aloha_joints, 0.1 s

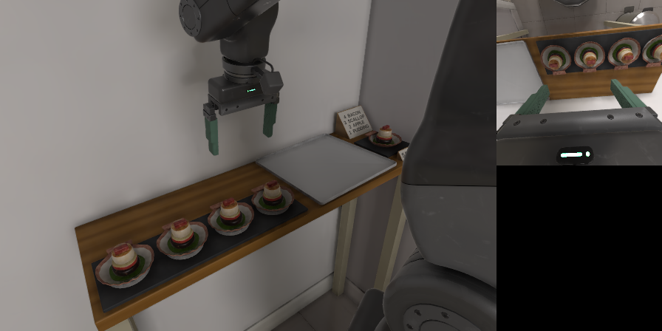R joints 9 13 101 -3 57 12, 438 -138 206, 16 -7 -98, 35 94 -1, 110. Torso joints 482. Base. Camera 104 265 443, 54 -68 -49, -80 -60 -6
[0.164, 0.221, 1.761, -0.047, 0.986, 0.213, 1.00, 0.482, 0.000, 0.000, 0.000]

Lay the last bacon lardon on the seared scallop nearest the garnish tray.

[0.148, 0.219, 1.764, -0.047, 0.985, 0.229, 1.00, 0.482, 0.000, 0.000, 0.000]
